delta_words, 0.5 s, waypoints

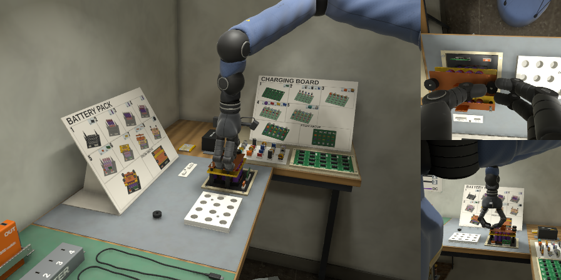R 62 435 933, 1 100 4, -33 4 -94, 13, tips 0 -19 159, 15 17 160, -15 17 160. Base. Camera 1320, 0 35 94, 100 -1 0

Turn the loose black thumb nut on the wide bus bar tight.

R right 1 down 1 near 1 cw 47 tipleft 2 close 13t500505497i500496498m500496498 B500500500
